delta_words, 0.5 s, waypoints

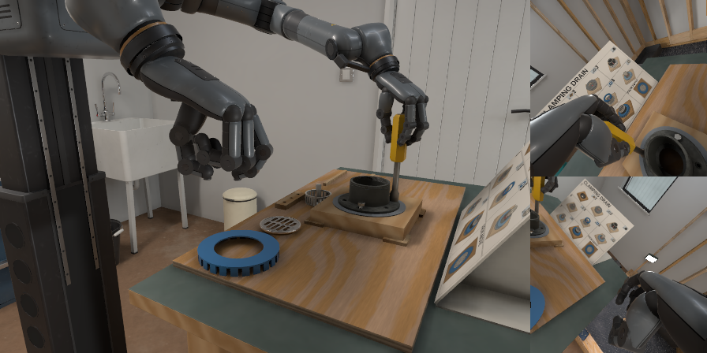R -49 114 389, 1 100 0, 96 -1 -27, 9, tips 17 29 107, 25 64 109, 6 44 75, -13 40 67. L 273 127 746, 0 100 0, -57 0 82, 18, tips 18 -29 123, 25 -61 124, 6 -66 125, -13 -41 58. Base. Camera 319, 0 27 96, 100 0 0

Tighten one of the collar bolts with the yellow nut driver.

R right 1 near 1 tipaway 0 open 1t500500500i500500500m500500500r500500500 L down 1 away 4 cw 45 close 15t501480494i499508497m500513495r500498498 B500500500
